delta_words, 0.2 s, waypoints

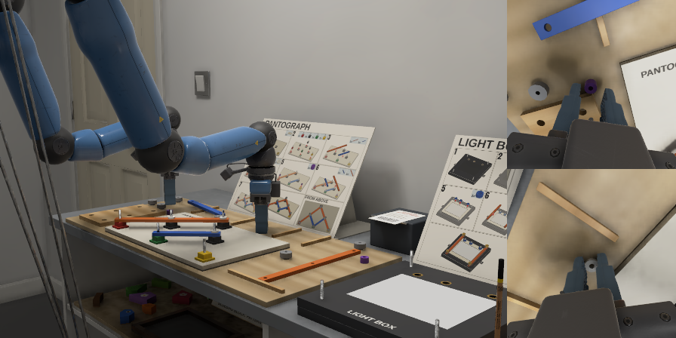R 16 389 1485, 0 100 0, -8 0 -100, 16. L -238 363 1706, 0 100 0, 18 0 -98, 28. Base. Camera 1248, 0 16 99, 100 1 0

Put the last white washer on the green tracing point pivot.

R left 12 up 18 near 4 close 16 L right 0 B500500500
